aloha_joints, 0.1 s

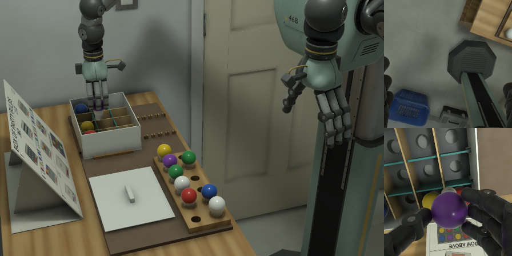R joints 101 60 -125 81 -65 9 41, 535 -487 186, 1 0 -100, 33 94 1, 40, tips 0 -27 145, 23 23 146, 0 30 147, -23 23 146. L joints 151 55 -130 130 -81 32 -115, 396 295 447, 0 0 -100, 0 -100 0, 126, tips 0 76 145, 23 -74 147, 0 -74 147, -23 -74 147. Torso joints 871. Base. Camera 1145 987 1014, -47 -72 -51, -84 55 0
[2.631, 0.968, -2.260, 2.266, -1.421, 0.564, -2.003, 1.00, 0.000, 0.076, 0.145, 0.023, -0.074, 0.147, 0.000, -0.074, 0.147, -0.023, -0.074, 0.147, 1.762, 1.039, -2.181, 1.407, -1.133, 0.164, 0.709, 0.31, 0.000, -0.027, 0.145, 0.023, 0.023, 0.146, 0.000, 0.030, 0.147, -0.023, 0.023, 0.146, 0.871, 0.000, 0.000, 0.000]

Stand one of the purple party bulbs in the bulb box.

[2.634, 0.966, -2.259, 2.263, -1.423, 0.569, -2.006, 1.00, 0.000, 0.076, 0.145, 0.023, -0.074, 0.147, 0.000, -0.074, 0.147, -0.023, -0.074, 0.147, 1.730, 1.043, -2.172, 1.235, -1.140, 0.218, 0.500, 0.20, 0.000, -0.023, 0.143, 0.023, 0.023, 0.146, 0.000, 0.022, 0.146, -0.023, 0.023, 0.146, 0.870, 0.000, 0.000, 0.000]
